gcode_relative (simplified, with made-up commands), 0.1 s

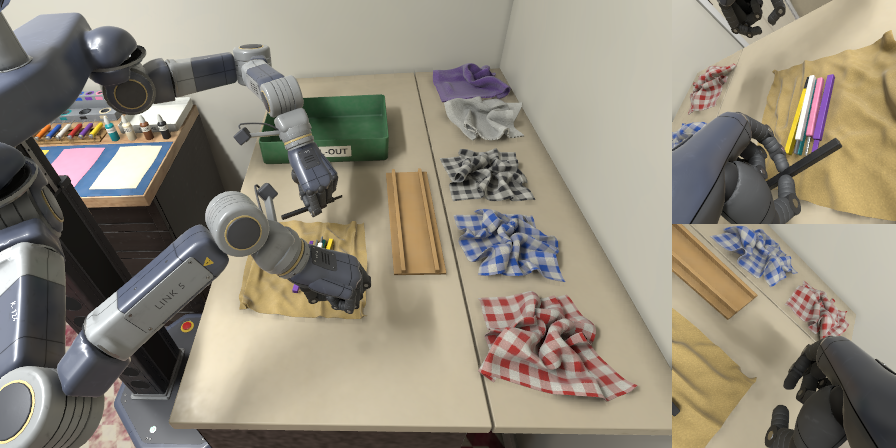R 552 -244 87, 0 0 -100, 99 13 0, 9, tips 18 30 106, 18 64 108, 6 43 74, -10 40 66, -22 39 60. L 489 5 57, 0 0 -100, -52 85 0, 0, tips 19 -36 106, 20 -54 108, 7 -45 63, -10 -43 56, -22 -41 51. Base. Camera 602 -637 641, -7 71 -70, 100 4 -7

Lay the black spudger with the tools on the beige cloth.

T1 G91 G1 X0.0 Y0.0 Z0.0 A0.0 B0.0 C0.0 S8.8
T2 G91 G1 X-0.4 Y-7.3 Z-0.7 A0.2 B0.0 C3.7 S0.4
